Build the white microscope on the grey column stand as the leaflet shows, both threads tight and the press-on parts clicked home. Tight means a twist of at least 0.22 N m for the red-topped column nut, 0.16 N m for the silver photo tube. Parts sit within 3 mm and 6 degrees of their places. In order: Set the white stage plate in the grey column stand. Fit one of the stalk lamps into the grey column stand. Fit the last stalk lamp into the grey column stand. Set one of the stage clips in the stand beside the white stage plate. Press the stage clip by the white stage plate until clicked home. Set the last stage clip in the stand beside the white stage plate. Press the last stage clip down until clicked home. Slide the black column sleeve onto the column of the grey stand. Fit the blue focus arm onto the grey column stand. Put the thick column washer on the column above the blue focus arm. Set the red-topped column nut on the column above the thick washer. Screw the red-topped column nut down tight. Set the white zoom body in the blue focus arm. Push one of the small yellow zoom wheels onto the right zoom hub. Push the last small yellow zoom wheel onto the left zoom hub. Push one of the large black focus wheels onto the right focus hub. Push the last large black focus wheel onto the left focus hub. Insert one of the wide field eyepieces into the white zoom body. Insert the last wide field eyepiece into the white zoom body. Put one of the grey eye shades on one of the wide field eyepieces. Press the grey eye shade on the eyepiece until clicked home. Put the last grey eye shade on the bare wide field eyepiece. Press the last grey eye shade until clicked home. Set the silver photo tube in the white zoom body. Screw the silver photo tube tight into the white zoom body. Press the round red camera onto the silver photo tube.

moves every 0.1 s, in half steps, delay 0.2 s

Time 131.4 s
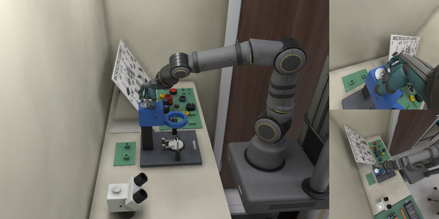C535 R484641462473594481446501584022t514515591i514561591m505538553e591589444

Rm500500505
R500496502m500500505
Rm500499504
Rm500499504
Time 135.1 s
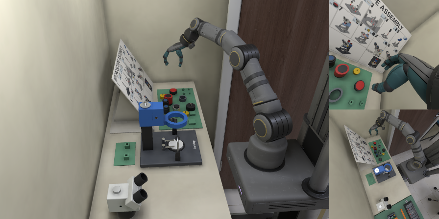C535 R512659568497600498404498527052t513507604i520571605m505571605e575613495

R500602498
R498556498
R498524498
hold
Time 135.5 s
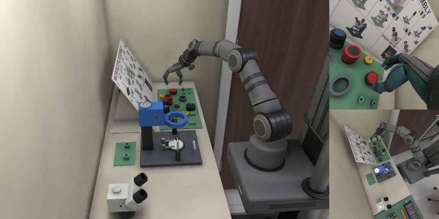C535 R512682568500600500402500521052t513507604i520571605m505571605e574616498

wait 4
R498498498
hold
hold
R498498500
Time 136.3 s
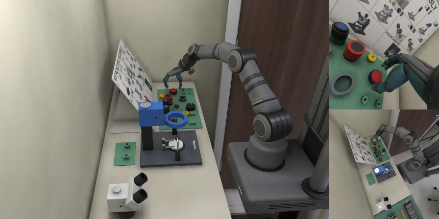C535 R512683567500600500402500521052t513507604i520571605m505571605e574616498

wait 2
R500512500
R500524500t500504500i500497500m500497500
R500532500t500510500i500491500m500492500
R500530500t500513500i500488500m500488500
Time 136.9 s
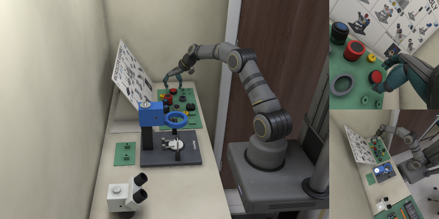C535 R512686567500600500402500521049t513508604i520570605m505570605e574617498

R500520500t500505500i500498500m500498500
Rt500499500i500499500m500499500
Rt500502500i500498500m500498500
Rt501510498i499493499m500493498
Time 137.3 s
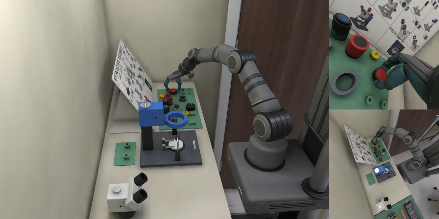C535 R512689567500600500402500521037t513515604i520564605m505564605e574618499

Rt501518496i499490498m500490497
Rt501518496i499490498
Rt501518496i499490498m500491498
hold
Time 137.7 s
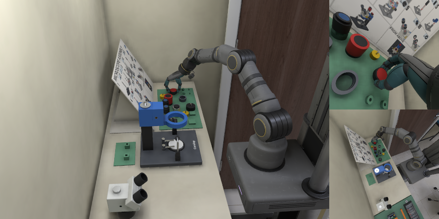C535 R512689568500600500402500521032t513517604i520561605m506561605e574618499

hold
R497472493500494500500
R493444482500486500500
R485414452500474500500
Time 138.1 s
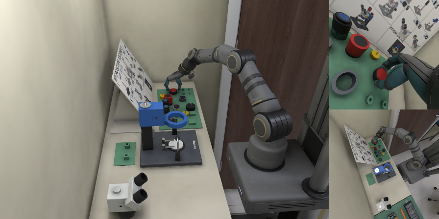C535 R512687567500600500402500519031t513517604i520561605m506561605e574618499

R476400420500466500500
R470396392500460500500
R468400378498458500500
R465404371498458500500
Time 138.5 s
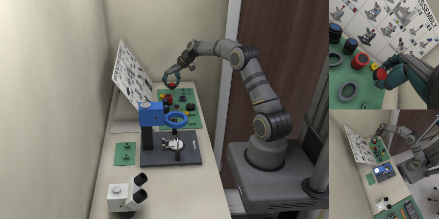C535 R509672556500600501400500502031t513517604i520561605m506561605e576610493

R464408369498460500500
R463412365500462500500
R463416363500462500500
R463418363498462498500
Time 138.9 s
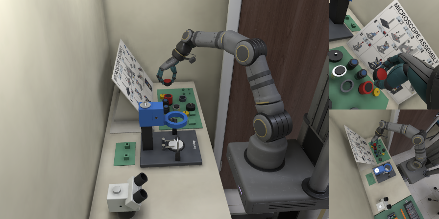C535 R502654530499600501403500475031t513517604i520561605m506561605e577600481

R461420360498460498500
R461422360498460500500
R459424360498460500500
R460426358498460500500
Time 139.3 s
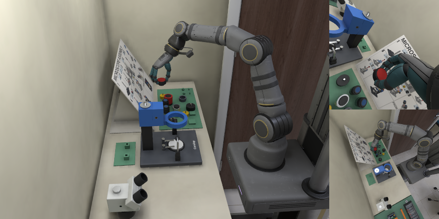C535 R497642509500600501410500456031t513517604i520561605m506561605e578595472

R460432358500458500500
R460438356500456500500
R462446356500454500500
R465464371498454500500
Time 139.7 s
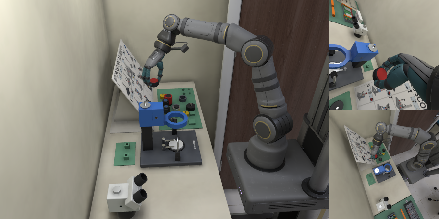C535 R490629483500600501425500434031t513517604i520561605m506561605e576594466

R472486393498458500500
R480516433498468500500
R488534465498480500500
R496532491
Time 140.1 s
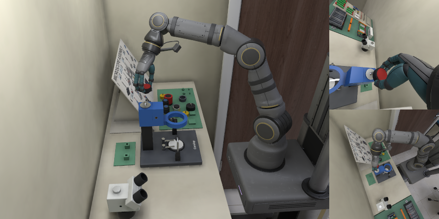C535 R485626463500600501444500417031t513517604i520561605m506561605e570596465

hold
hold
hold
hold
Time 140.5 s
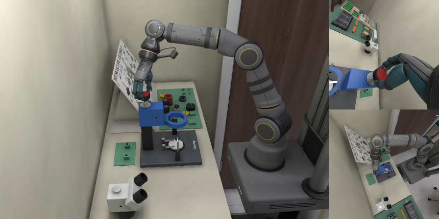C535 R484630462500600500447500415031t513517604i520561605m506561605e570596465

hold
hold
R500500502
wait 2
R500502502
R502504500
R502506500502500502500
R502506500
R500508500
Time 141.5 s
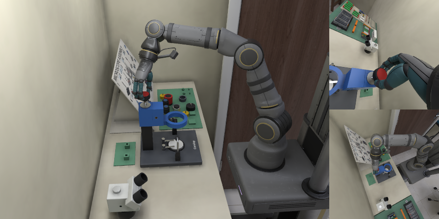C535 R484630462500600500447500415031t513517604i520561605m506561605e570596465

R500510500
R500512500
R500512502
R500512502
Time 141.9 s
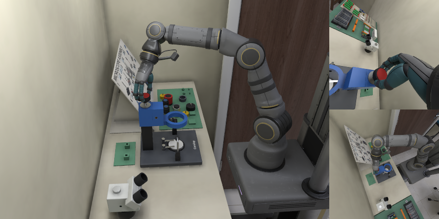C535 R485632462499600500447500415031t513517604i520561605m506561605e571595465

R500512502
R500510502
hold
R500498502
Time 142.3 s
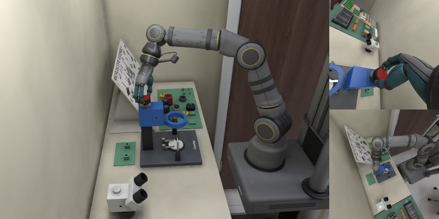C535 R485634462499600500447500415031t513517604i520561605m506561605e571595465

hold
hold
R500500502
hold
